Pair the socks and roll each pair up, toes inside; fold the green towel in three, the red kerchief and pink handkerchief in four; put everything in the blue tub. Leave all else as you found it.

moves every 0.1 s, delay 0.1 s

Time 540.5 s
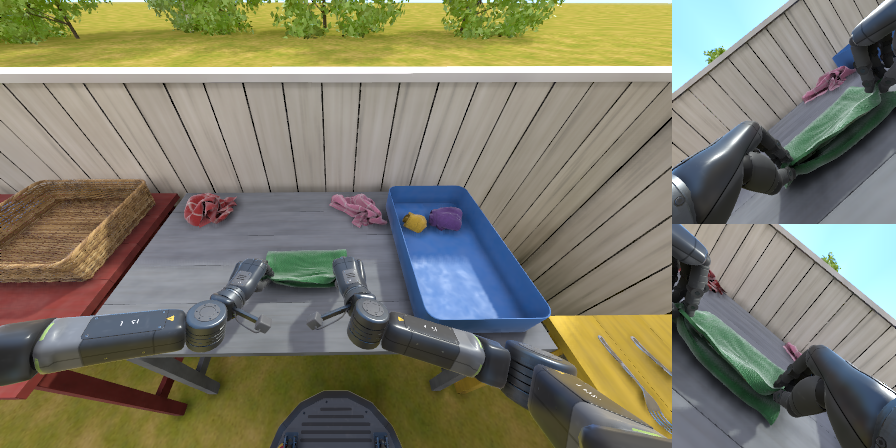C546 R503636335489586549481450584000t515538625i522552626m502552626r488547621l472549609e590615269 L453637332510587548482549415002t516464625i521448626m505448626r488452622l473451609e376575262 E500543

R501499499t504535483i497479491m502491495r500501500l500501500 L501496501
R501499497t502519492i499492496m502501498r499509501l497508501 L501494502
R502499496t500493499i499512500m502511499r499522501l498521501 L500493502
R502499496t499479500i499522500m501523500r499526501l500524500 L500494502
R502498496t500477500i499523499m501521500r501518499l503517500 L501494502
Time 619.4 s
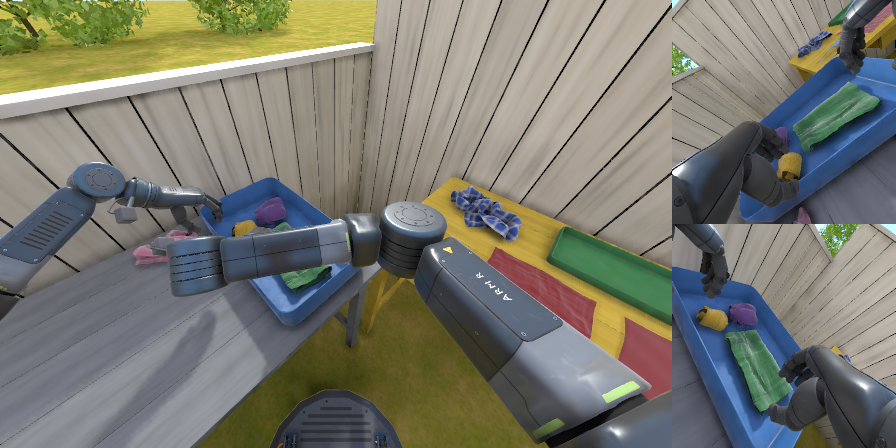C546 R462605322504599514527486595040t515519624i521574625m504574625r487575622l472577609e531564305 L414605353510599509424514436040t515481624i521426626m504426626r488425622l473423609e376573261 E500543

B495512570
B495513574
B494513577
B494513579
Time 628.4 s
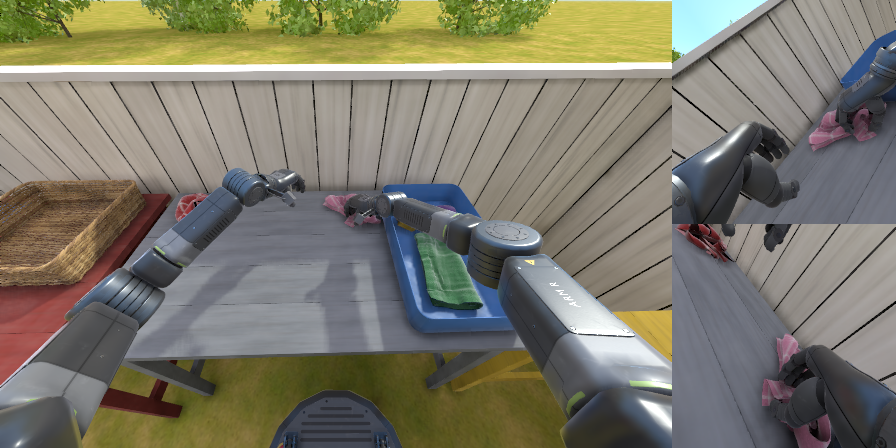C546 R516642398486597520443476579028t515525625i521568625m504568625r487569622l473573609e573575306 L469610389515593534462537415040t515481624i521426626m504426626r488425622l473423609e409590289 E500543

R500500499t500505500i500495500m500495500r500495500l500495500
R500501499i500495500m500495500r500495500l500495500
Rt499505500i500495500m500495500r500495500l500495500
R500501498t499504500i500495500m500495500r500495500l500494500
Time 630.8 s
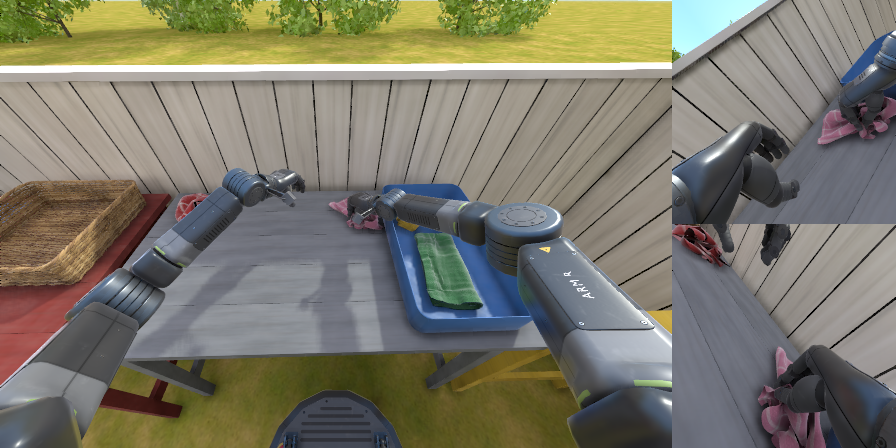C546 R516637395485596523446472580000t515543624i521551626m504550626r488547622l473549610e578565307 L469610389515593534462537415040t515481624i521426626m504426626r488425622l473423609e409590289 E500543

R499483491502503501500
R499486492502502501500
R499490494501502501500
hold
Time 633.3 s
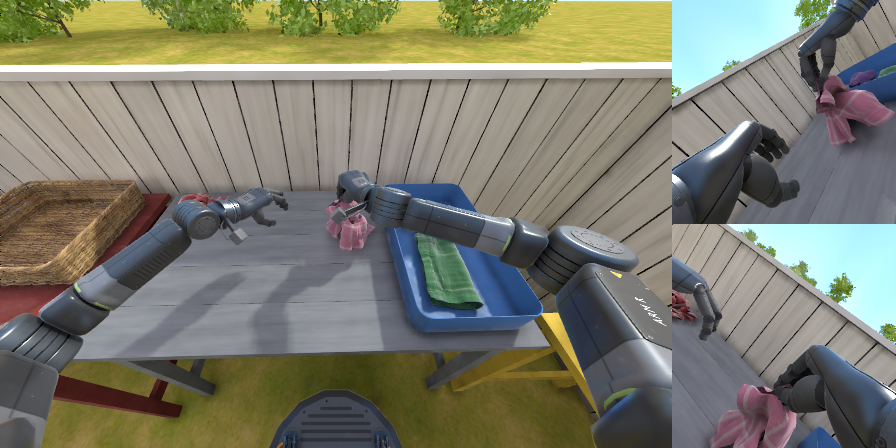C546 R505599375478585548465447577000t515543624i521551626m504549625r488547622l473549610e597570299 L458609367531586540448551431040t515481624i521426626m504426626r488425622l473423609e386589268 E500543

R493473489505502502500e498496502 L502501485502504498500
R494473489505502502500 L502500485502504498500
R494473489504502502500 L502501486502505498500
R495474490504502502500 L502501487502504498500
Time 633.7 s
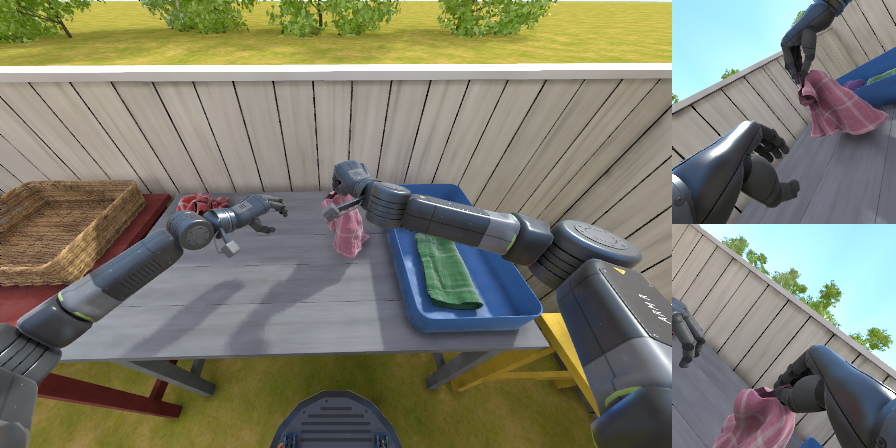C546 R502587370477580556469440574000t515543624i521551626m504549625r488547622l473549610e596569300 L459610361536584541445555437040t515481624i521426626m504426626r488425622l473423609e383588263 E500543

R496479493503501501500 L503500490502503499500
R497485494503501501500 L502500492501502499500
R499491496
hold
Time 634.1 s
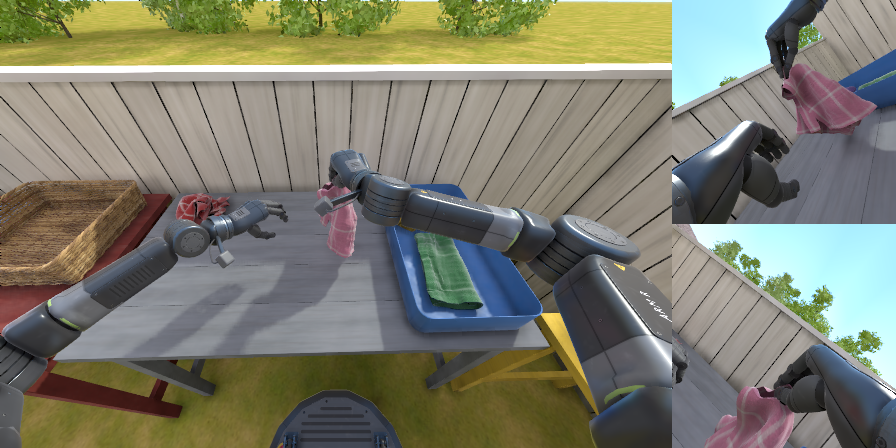C546 R500578367477577560472436572000t515543624i521551626m504549625r488547622l473549610e595567301 L460611357540582541444557441040t515481624i521426626m504426626r488425622l473423609e381587260 E500543

R501499500
hold
hold
hold
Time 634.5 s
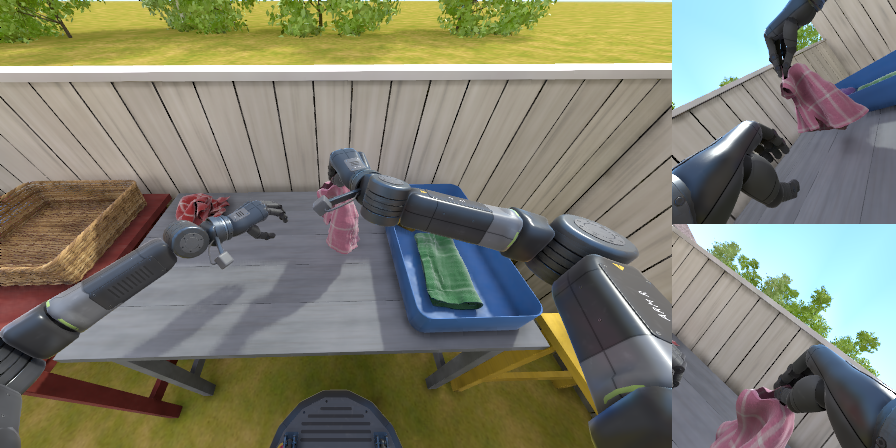C546 R500577367477576560473435571000t515543624i521551626m504549625r488547622l473549610e594567301 L459611357540582541444558441040t515481624i521426626m504426626r488425622l473423609e381587260 E500543

L502498498
hold
R502499499 L502499499
hold
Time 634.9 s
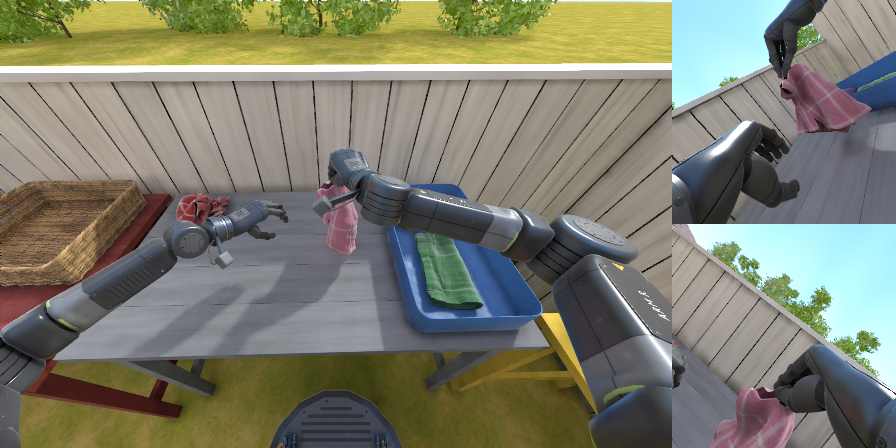C546 R500577367477576560473436571000t515543624i521551626m504549625r488547622l473549610e594567301 L460611356540582541444558441040t515481624i521426626m504426626r488425622l473423609e381587260 E500543

R501499499
hold
hold
hold
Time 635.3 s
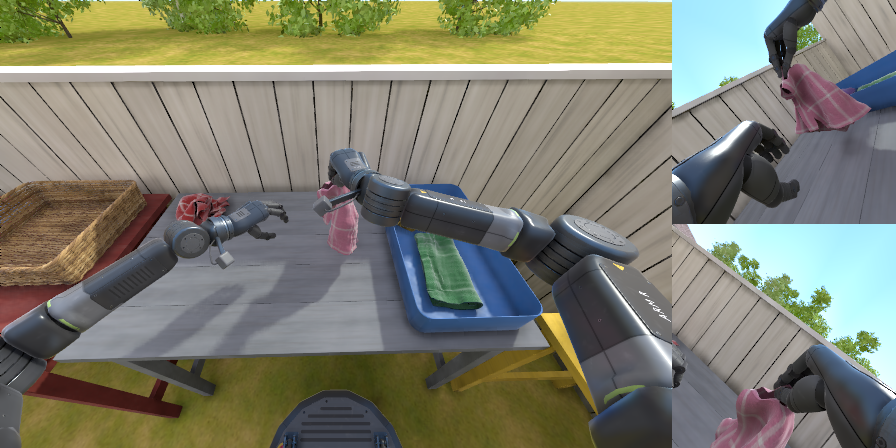C546 R500577367477576560472436571000t515543624i521551626m504549625r488547622l473549610e594567301 L460611356540582541444558441040t515481624i521426626m504426626r488425622l473423609e381587260 E500543

hold
hold
hold
hold
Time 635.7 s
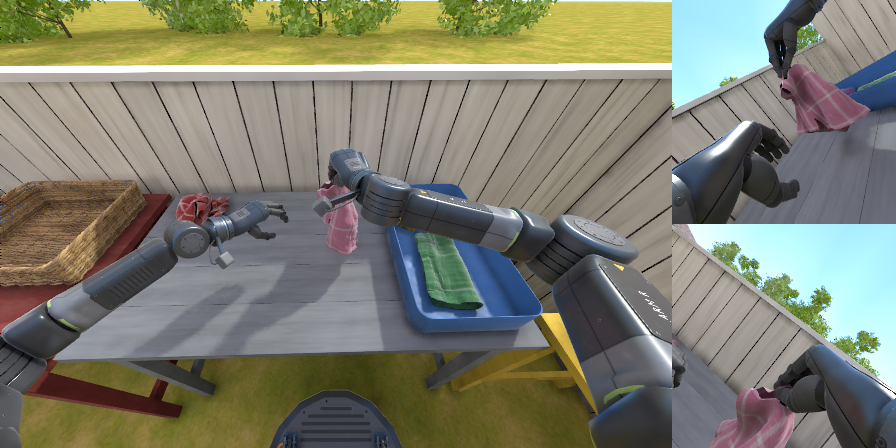C546 R500577367477576560473436571000t515543624i521551626m504549625r488547622l473549610e594567301 L460611357540582541444558441040t515481624i521426626m504426626r488425622l473423609e381587260 E500543

hold
hold
hold
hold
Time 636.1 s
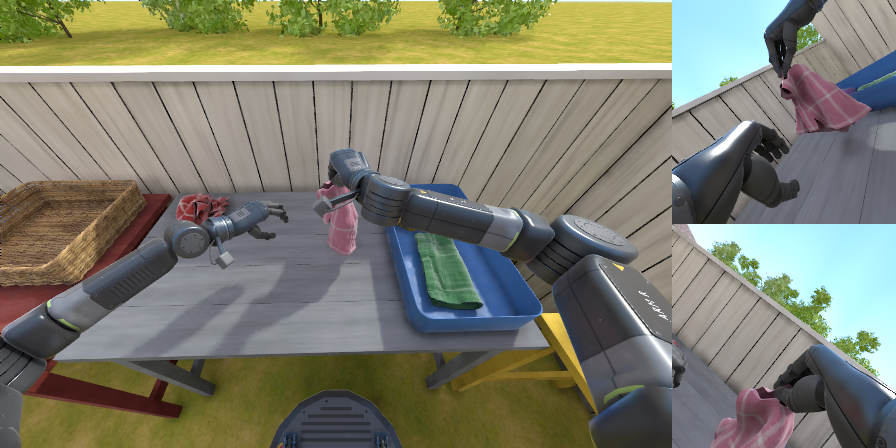C546 R500577367477576560473436571000t515543624i521551626m504549625r488547622l473549610e594567301 L460611357540582541444558441040t515481624i521426626m504426626r488425622l473423609e381587260 E500543

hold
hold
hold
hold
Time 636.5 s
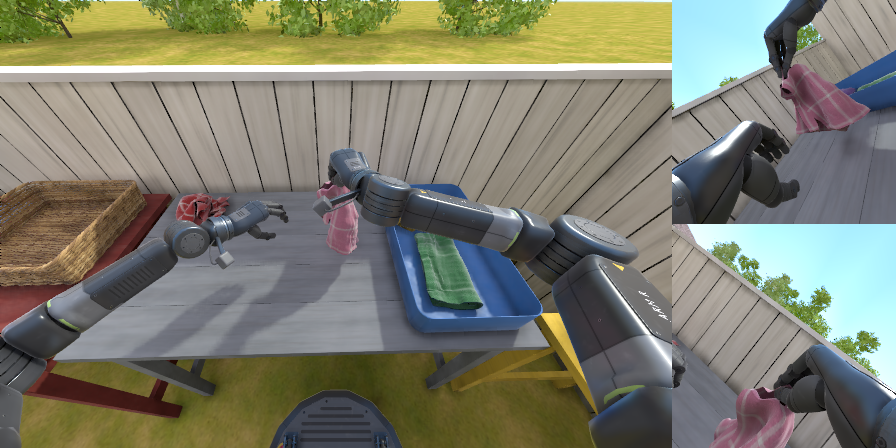C546 R500577367477576560473436571000t515543624i521551626m504549625r488547622l473549610e594567301 L460611357540582541444558441040t515481624i521426626m504426626r488425622l473423609e381587260 E500543

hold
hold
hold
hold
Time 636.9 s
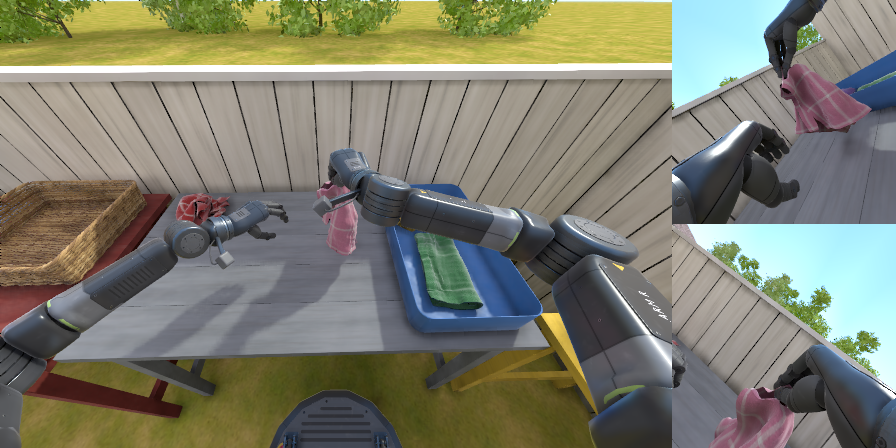C546 R500577367477576560473436571000t515543624i521551626m504549625r488547622l473549610e594567301 L460611357540582541444558441040t515481624i521426626m504426626r488425622l473423609e381587260 E500543

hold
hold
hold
R501496499500499500500 L502497498502501498500t500499500i500502500m500501500r500503500l500503500
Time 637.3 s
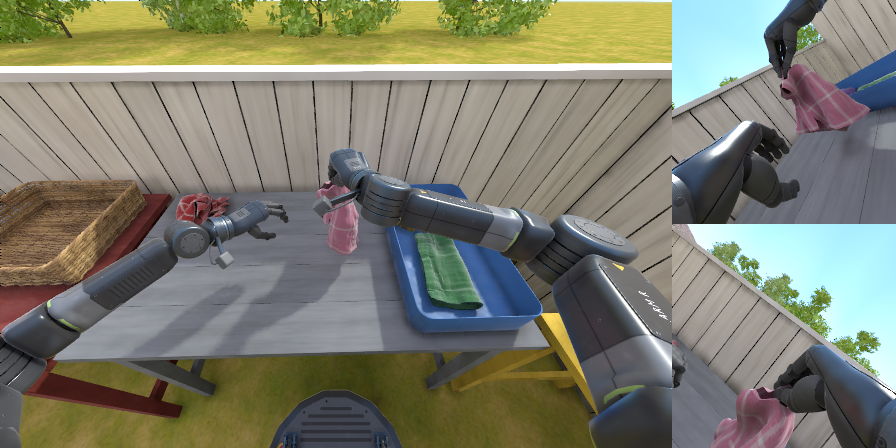C546 R500577367477576560473436571000t515543624i521551626m504549625r488547622l473549610e594567301 L460611357540582541444558441040t515481624i521426626m504426626r488425622l473423609e381587260 E500543

R501492499500498500500 L503495497504502496500t500494499i500504499m500502499
R502487499500497500500e505489500 L504493496506503494500t500498500i500502500m500503500r500502500l500501500
R502484499501495501500e507487499 L505492496508503492500t500496500i500503500m500502500r500501500l500501500
R502483499501495501500 L506491496509503490500t501491498i500505499m500503499
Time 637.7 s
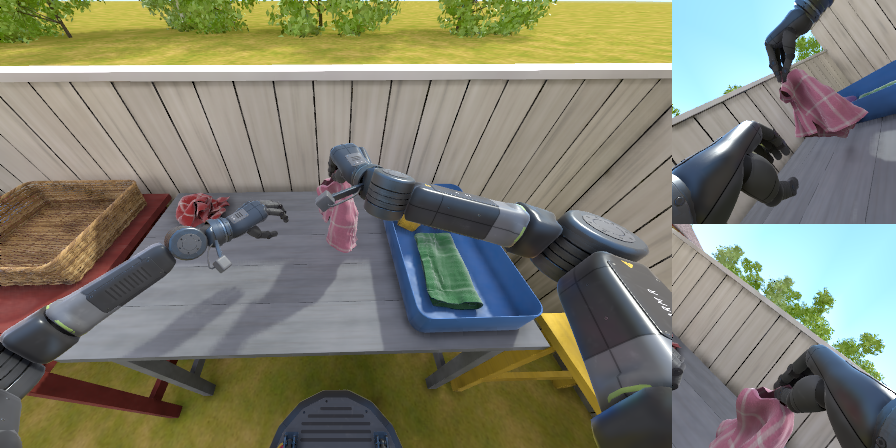C546 R500574367475576559470436570000t515543624i521551626m504549625r488547622l473549610e595565301 L461609356547576545446565446035t515478624i521429625m504428625r488428622l472425609e381588259 E500543

R502483499501495501500 L506492496508504490500t500500501i501500500m501500500
R501483498500495500500 L506491497508504491500i500498500
R501484499500495500500 L506491497509503491500t499505501
R502483499501495501500 L506491496509503490500t500502500
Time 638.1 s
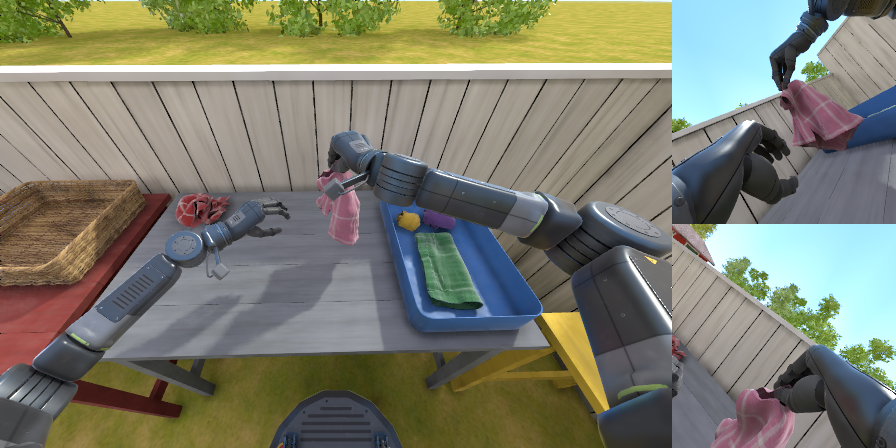C546 R500567367470576558465435567000t515543624i521550626m504549625r488547622l473549610e598560300 L464605355559563551453578458033t515477625i521430625m505429625r488428622l472426609e387600254 E500543

R502483499501495501500 L506492496509503490500m499500500
R501483498501494501500 L507491496509504491500
R501483499501494500500 L508491496509504491500
R502484499500495500500 L507491497508503490500
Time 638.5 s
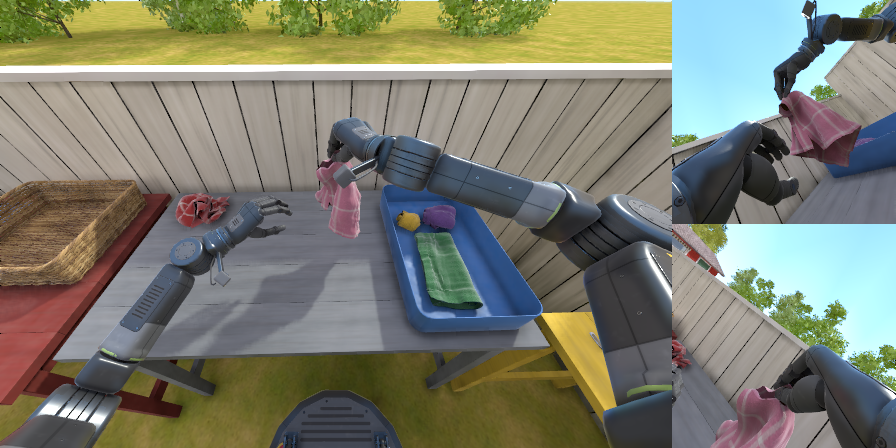C546 R500560367465575556461434564000t515543624i521550626m504549625r488547622l473549610e600556299 L466601354569547555463588471034t515478624i521429625m504429625r488428622l472426609e399613250 E500543

R502484499500495501500 L507491497508503490500
R501484498501495501500 L507491496508503490500
R501484498501495500500e503486498 L508491496508503490500
R501484499500495500500e503484498 L508490497507504490500
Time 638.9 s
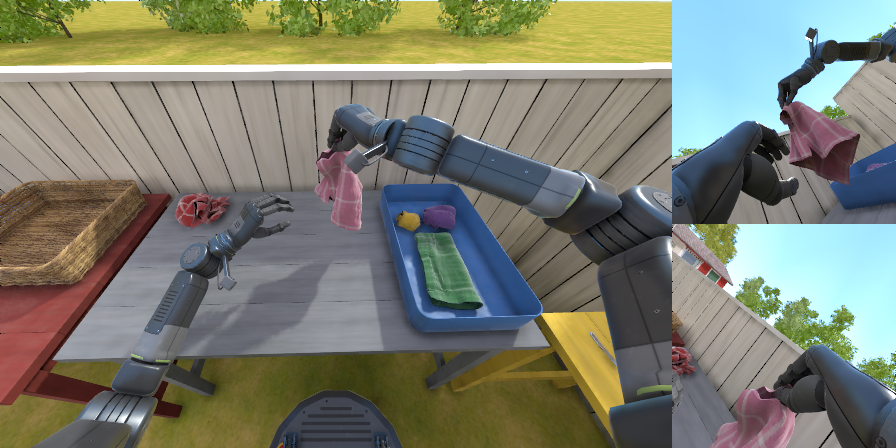C546 R500554367460574554456433560000t515543624i521550626m504549625r488547622l473549610e602552298 L469597353577530556476596483034t515478624i521429625m504429625r488428622l472426609e410621250 E500543

R501484499500495500500e504484497 L508490497507504489500
R500485498500495500500 L508490497506503489500
R501484498500495500500 L509491497506503489500
R501485499500495500500 L509490497506503489500e521504506
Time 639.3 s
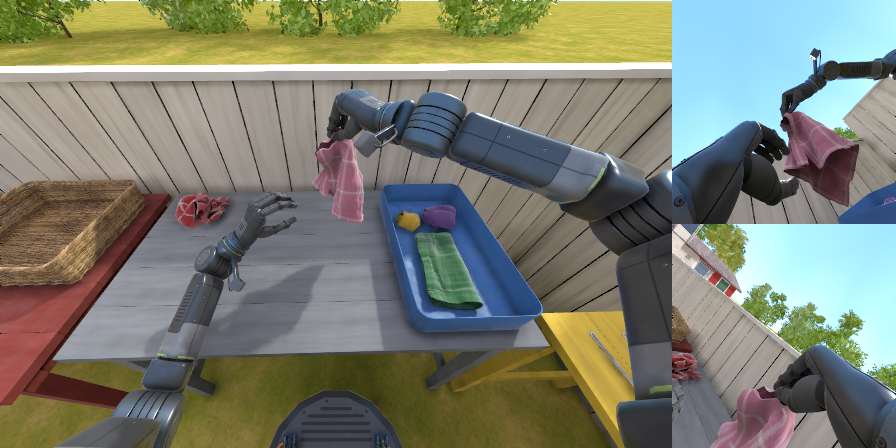C546 R500548366457574551452433557000t515543624i521550626m504549625r488547622l473549610e603546297 L473593352583512554490599493034t515478624i521429625m504429625r488428622l472426609e421625252 E500543

R500485499500495500500 L509490497507503489500
R500485499500495500500 L509490497507504489500
R500484498500495500500 L509490497506504489500
R501484498500495500500 L510490497506503489500
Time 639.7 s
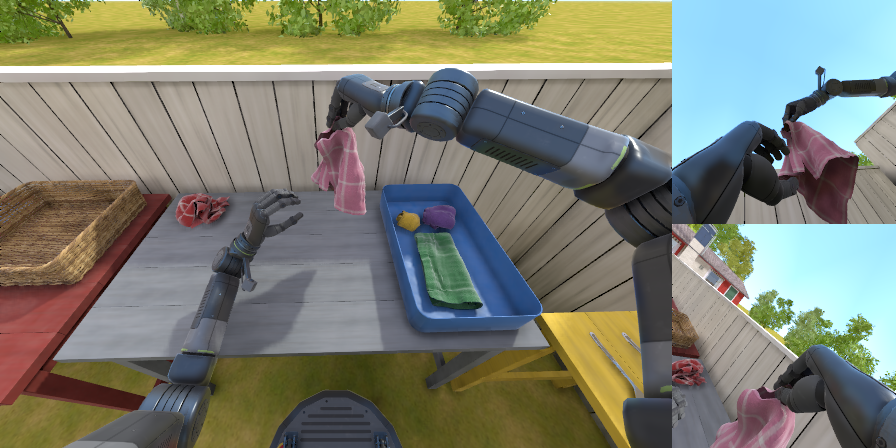C546 R500542366453575547448433553000t514543624i521550625m504549626r488547622l473549610e604540296 L477588351586493550507600503034t515478624i521429625m504429625r488428622l472426609e430626254 E500543

R501485498500494500500 L510490497507503489500
R501485499500495500500 L510490497507503489500
R500485499500495500500 L510490498506503489500
R499488499501496500500e500492498 L508492498505503491500
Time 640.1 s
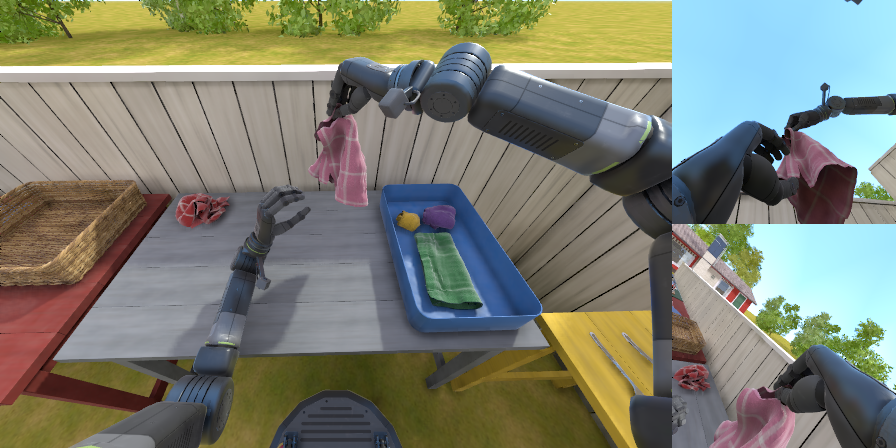C546 R500536366450575544444434550000t514543624i521550625m504550626r488547622l473549610e604535295 L481584350586474545523597512034t515478624i521429625m504429625r488428622l472426609e440626258 E500543

R499490498501497500500e500493498 L506493498504502494500
L503495498502501497500
hold
hold
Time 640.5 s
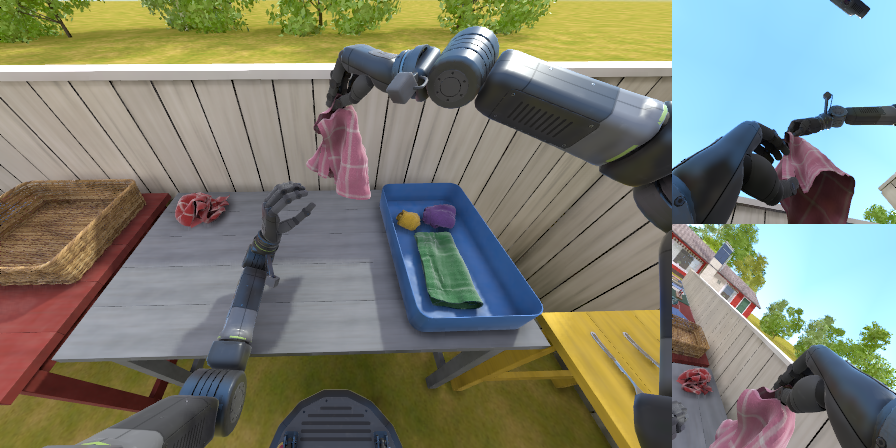C546 R500533366448575542442433547000t514543624i521550625m504550626r488547622l473549610e604532295 L483581349584466541531594516034t515478624i521429625m504429625r488428622l472426609e446626260 E500543

hold
hold
hold
R499499499 L498500499
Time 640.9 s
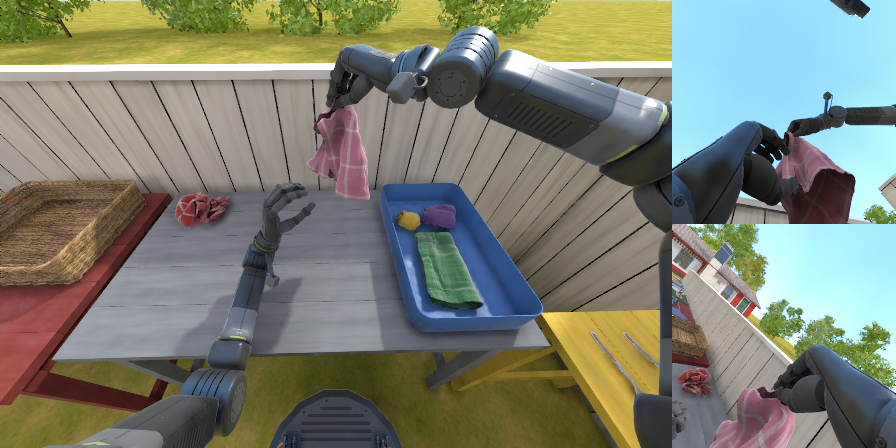C546 R500533366448574542442433547000t514543624i521550625m504550626r488547622l473549610e604532295 L483581349584466541531594516034t515478624i521429625m504429625r488428622l472426609e446626260 E500543

hold
hold
hold
R499499498
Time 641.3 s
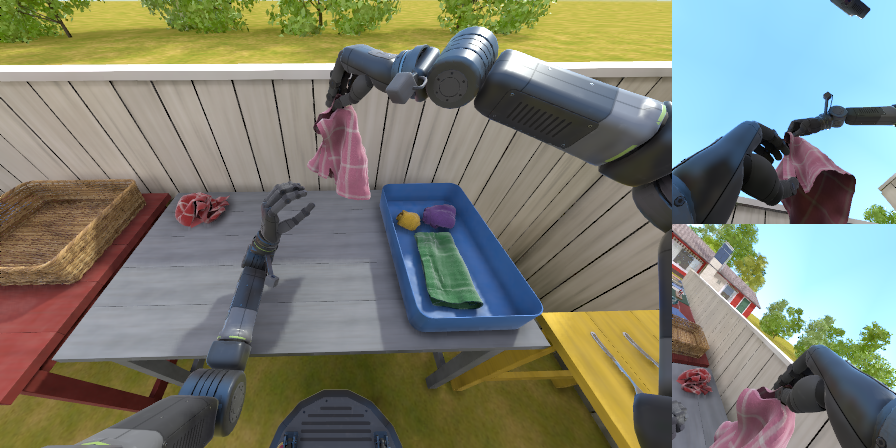C546 R500533366448575542442433547000t514543624i521550625m504550626r488547622l473549610e604532295 L483581349584466541530594516034t515478624i521429625m504429625r488428622l472426609e446626260 E500543

hold
R499499499
hold
hold
hold
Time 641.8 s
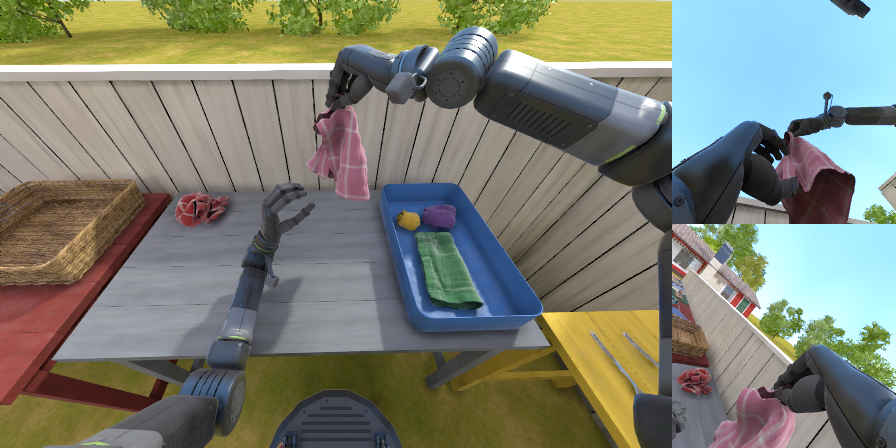C546 R500533366448575542442433547000t514543624i521550625m504550626r488547622l473549610e603532295 L483581349584466541530594515034t515478624i521429625m504429625r488428622l472426609e446626260 E500543

hold
hold
hold
hold
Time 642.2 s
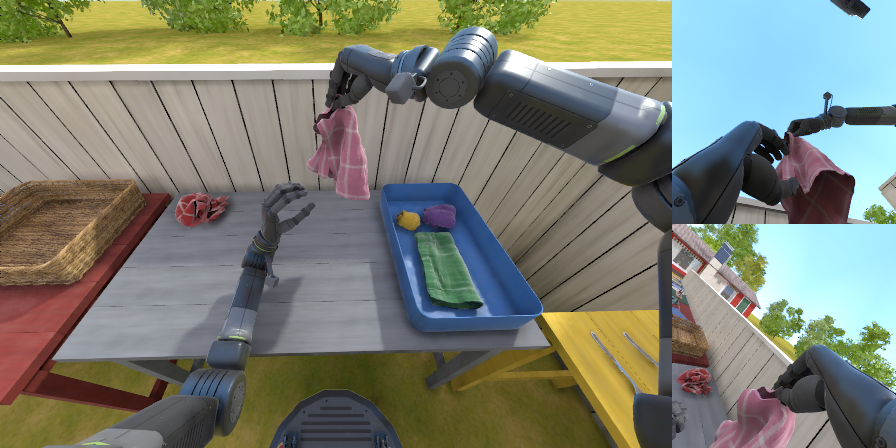C546 R500533366448575542442433547000t514543624i521550625m504550626r488547622l473549610e603532295 L483581349584466541530594516034t515478624i521429625m504429625r488428622l472426609e446626260 E500543

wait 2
L501499501500501499500
L503498503501503498500
L506497506501505498500
L509497507501506497500
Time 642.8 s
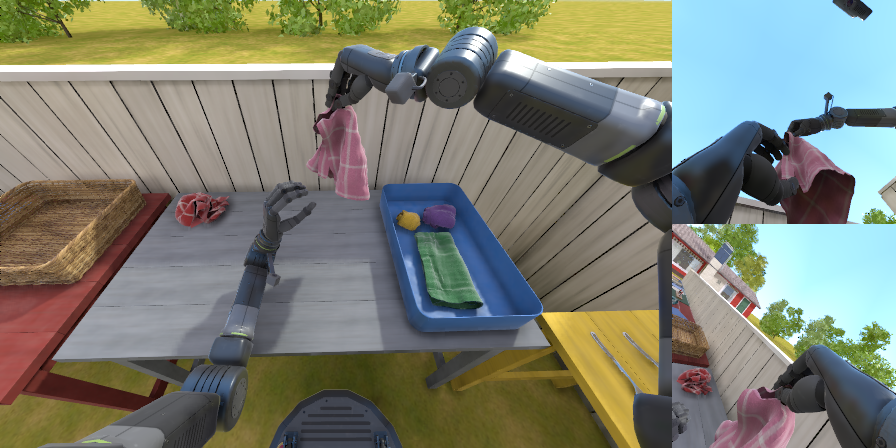C546 R500533366448575542442433547000t514543624i521550625m504550626r488547622l473549610e603532295 L484581350585464539533593515034t515478624i521429625m504429625r488428622l472426609e446625262 E500543

L510497508501506496500
L510497507501506496500e504489517
L510496506501506497500e502488517
L510497505501506497500e502488517
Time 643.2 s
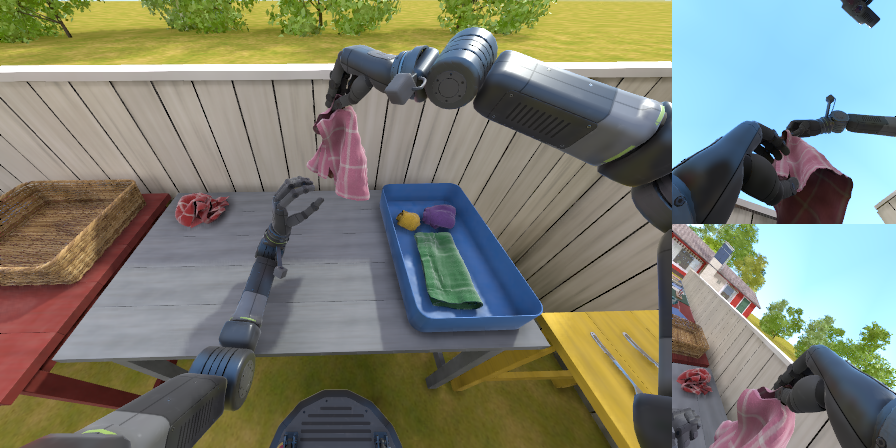C546 R500533366448574542442433547000t514543624i521550625m504550626r488547622l473549610e603532295 L488580353586459531539591513034t515478624i521429625m504429625r488428622l472426609e449622269 E500543

L511498505501506496500e504488518
L510498505501506496500e504488518
L511497504501506497500e505489516
L511497503501504498500e504491513
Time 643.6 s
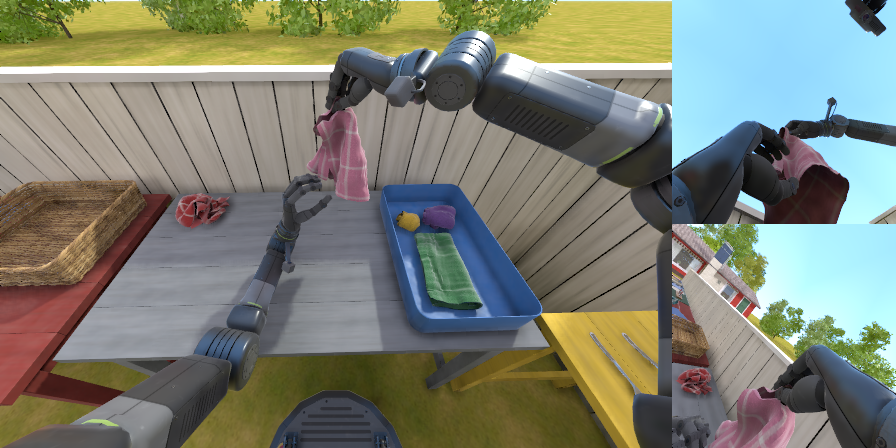C546 R500534366448575542442433547000t514543624i521550625m504550626r488547622l473549610e603532295 L493580356586454522545589511034t515478624i521429625m504429625r488428622l472426609e450617276 E500543

L512498502e504493509
L512498501e503494507
L511497501e503495506
L509497501e503496505
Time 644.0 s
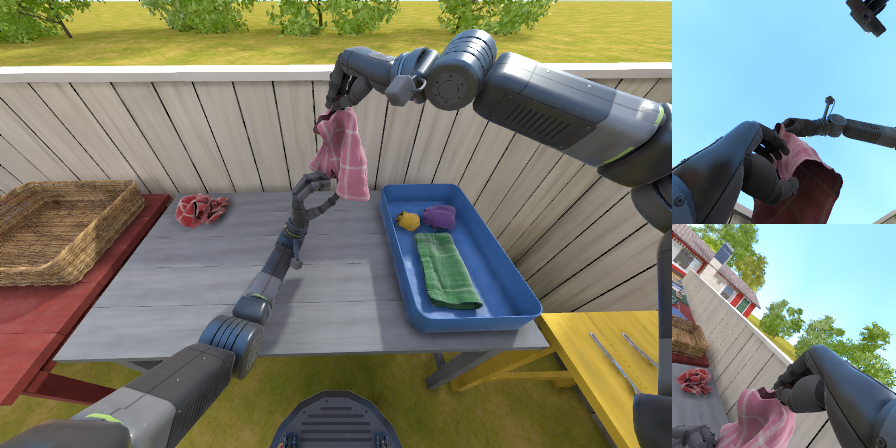C546 R500534366448574542442433547000t514543624i521550625m504550626r488547622l473549610e603532295 L498579357586453520546588511034t515478624i521429625m504429625r488428622l472426609e452614280 E500543

L506493500e501499503
L502488499e500500501
L499488499e499501500
L498491499
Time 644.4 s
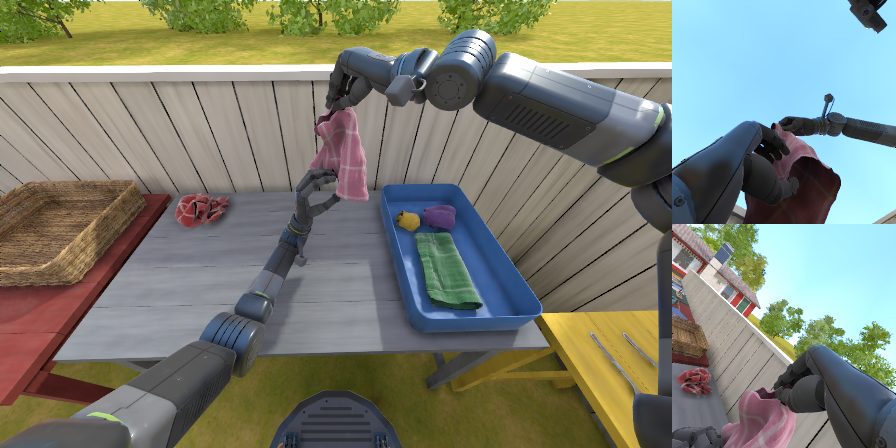C546 R500534366448575542442433547000t514543624i521550625m504550626r488547622l473549610e603532295 L500576357586453520546588511034t515478624i521429625m504429625r488428622l472426609e452613281 E500543

hold
L499498499
hold
hold
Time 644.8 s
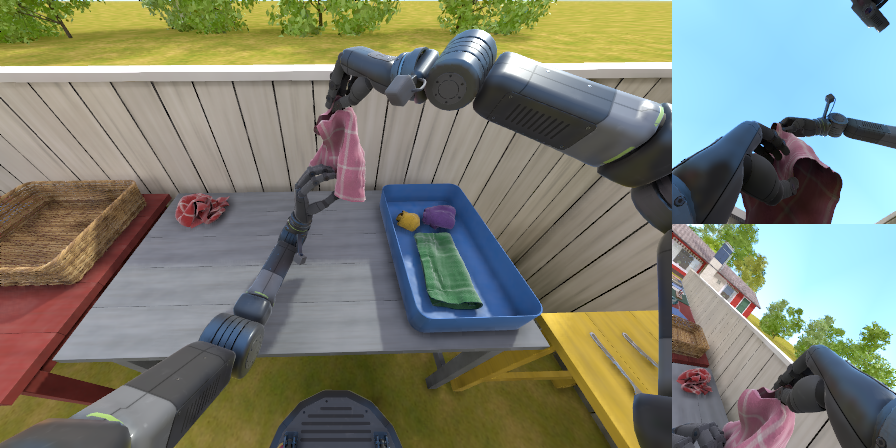C546 R500534366448574542442433547000t514543624i521550625m504550626r488547622l473549610e603532295 L500575357586453520546588510034t515478624i521429625m504429625r488428622l472426609e452613280 E500543

hold
hold
hold
hold
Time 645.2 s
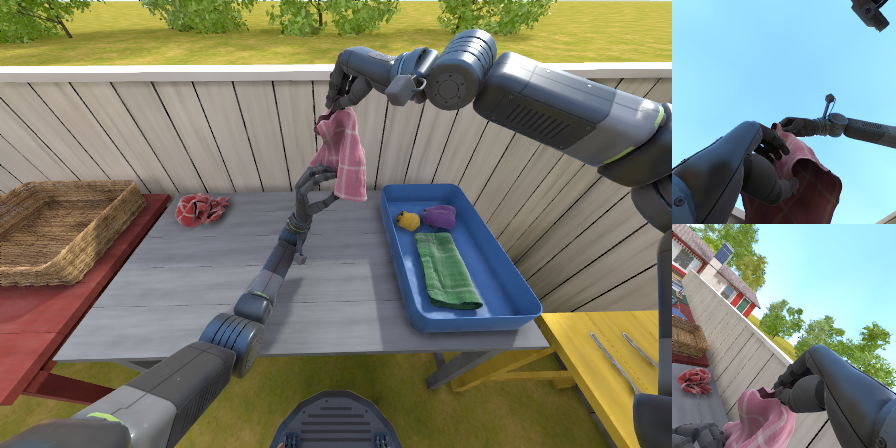C546 R500534366448574542442433547000t514543624i521550625m504550626r488547622l473549610e603532295 L500575357586453520546588510034t515478624i521429625m504429625r488428622l472426609e452613280 E500543

hold
hold
hold
hold
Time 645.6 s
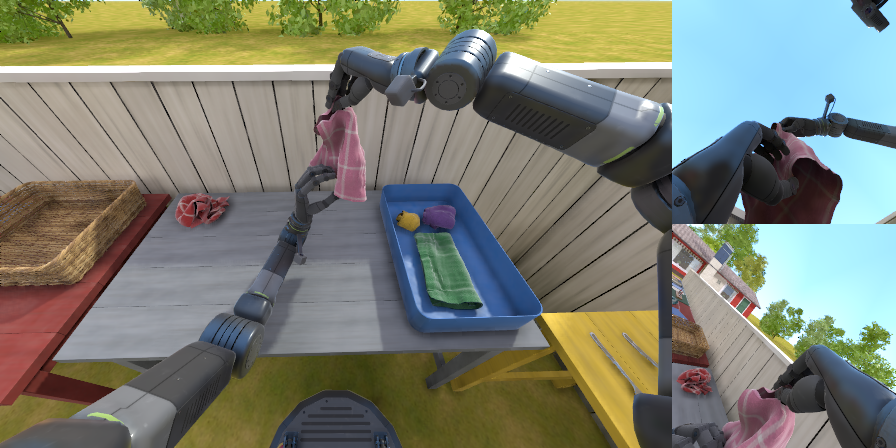C546 R500534366448574542442433547000t514543624i521550625m504550626r488547622l473549610e603532295 L500575357586453520546588510034t515478624i521429625m504429625r488428622l472426609e452613280 E500543

L499501499
L499505499
L500507499
L500508500
L500507500
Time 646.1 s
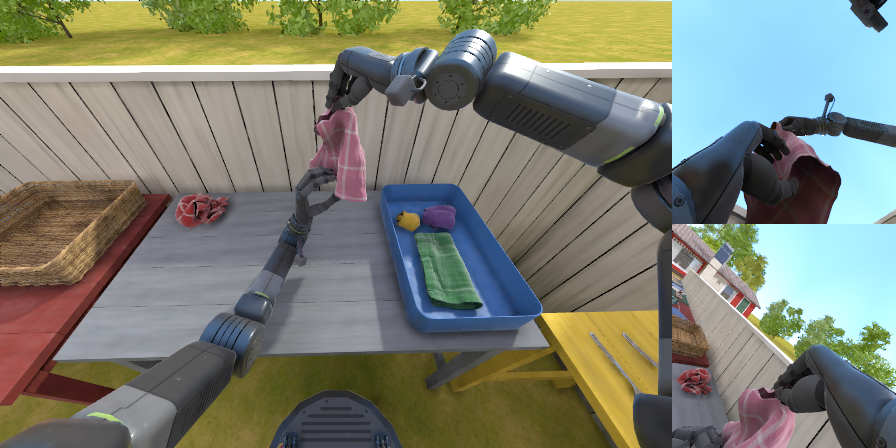C546 R500534366448575542442433547000t514543624i521550625m504550626r488547622l473549610e603532295 L500577358586453520546588510034t515478624i521429625m504429625r488428622l472426609e452613281 E500543

L500506499
hold
L499500499
hold
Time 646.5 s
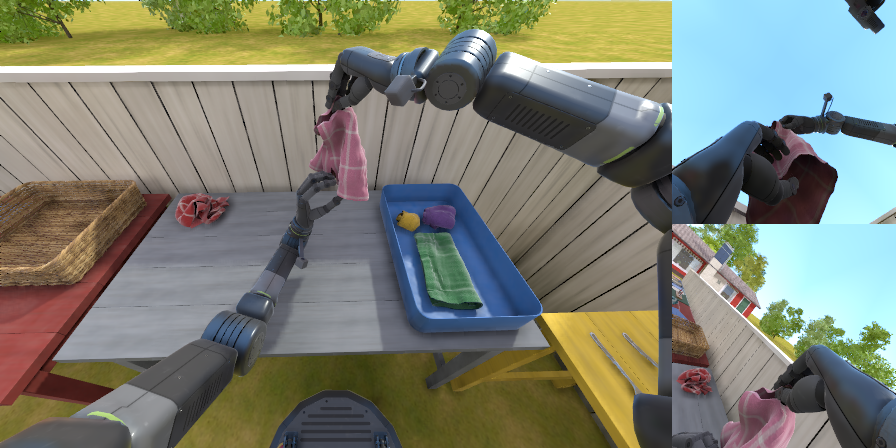C546 R500534366448575542442433547000t514543624i521550625m504550626r488547622l473549610e603532295 L500580358586453520546588510034t515478624i521429625m504429625r488428622l472426609e453612281 E500543

L499499499
hold
hold
L499499499500500499500
L499499499501500498500
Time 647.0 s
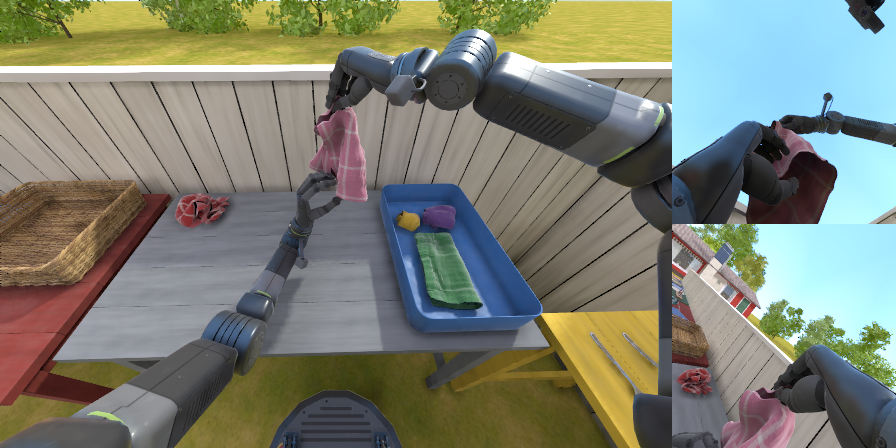C546 R500534366448574542442433547000t514543624i521550625m504550626r488547622l473549610e603532295 L500580358586453520546588510034t515478624i521429625m504429625r488428622l472426609e453612281 E500543

L500498500501500496500
L500497500501501495500
L500495500501501495500
L500493500501500496500
